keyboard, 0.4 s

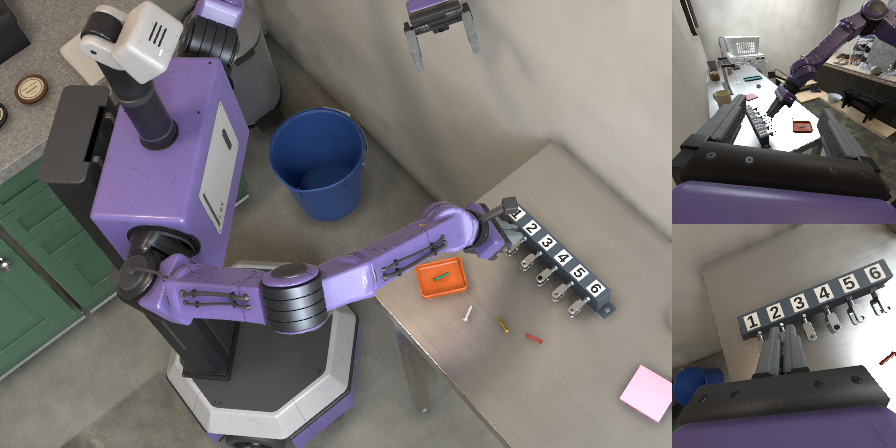R 99 1611 802, 56 78 28, 44 0 -90, 8. L 0 1410 1079, 16 7 -99, -97 18 -14, 94. Camera 2558, -13 88 46, 99 14 0

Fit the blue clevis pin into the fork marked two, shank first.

R> f2 x3
